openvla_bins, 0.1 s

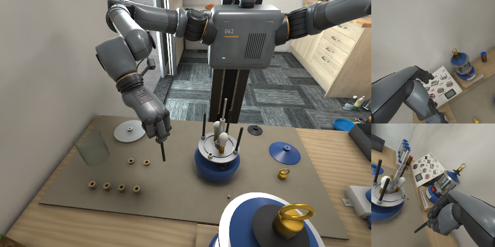R -66 31 481, 10 81 58, 65 39 -66, 0, tips 17 38 123, 24 53 124, 6 51 124, -13 42 57. L 324 -167 274, 2 74 67, 8 -67 74, 96, tips 17 13 122, 29 -106 123, 6 -107 125, -18 -107 121. Base. Camera 562, -2 -75 -66

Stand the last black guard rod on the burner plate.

146 123 126 128 125 126 0 128 128 128 128 128 128 128 128 128 128 128 128 128 128 128 128 128 128 255 128 128 128 128 128 128 128 128 128 128 128 128 128 128 128
